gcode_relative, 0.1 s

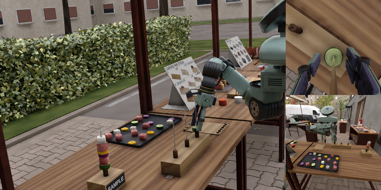R 472 173 932, 24 17 -96, 58 -82 0, 52. Base. Camera -79 1475 1437, 52 -82 -24, -86 -51 -9

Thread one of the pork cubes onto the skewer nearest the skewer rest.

G91 G1 X0.0 Y0.0 Z13.8
